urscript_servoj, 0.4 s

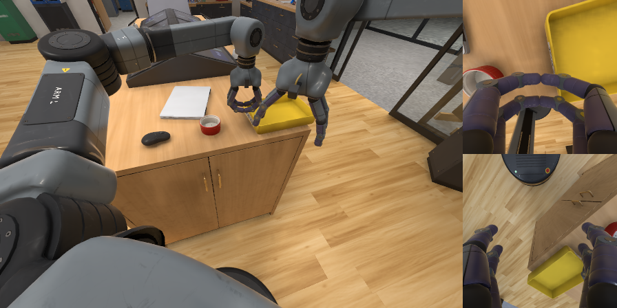R joints 133 15 -120 87 -47 80 146, 530 76 183, 0 0 -100, 0 100 0, 151, tips 22 -87 176, 22 87 176, -22 87 176, -22 -87 176. L joints 109 50 -109 77 -78 88 -36, 684 281 82, 2 0 -100, 49 -87 1, 0, tips 22 10 156, 22 -7 156, -22 -8 155, -22 7 155. Torso joints 594. Camera 120 38 484, 59 32 -74, 47 -88 0
servoj([2.3233, 0.2672, -2.0920, 1.5177, -0.8225, 1.3983, 2.5567]) # right
rq_move(0) # right
set_thumb([0.022, -0.087, 0.176]) # right
set_index([0.022, 0.087, 0.176]) # right
set_middle([-0.022, 0.087, 0.176]) # right
set_ring([-0.022, -0.087, 0.176]) # right
servoj([1.9065, 0.8812, -1.8953, 1.3353, -1.3617, 1.5441, -0.6343]) # left
rq_move(255) # left
set_thumb([0.022, 0.010, 0.156]) # left
set_index([0.022, -0.007, 0.156]) # left
set_middle([-0.022, -0.008, 0.155]) # left
set_ring([-0.022, 0.007, 0.155]) # left
set_torso([0.594])

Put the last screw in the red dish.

servoj([1.9674, 1.1547, -1.9087, 1.5664, -1.4195, 1.5955, -0.6649]) # left
set_thumb([0.022, 0.007, 0.154]) # left
set_index([0.022, -0.003, 0.154]) # left
set_middle([-0.022, -0.004, 0.154]) # left
set_ring([-0.022, 0.003, 0.153]) # left
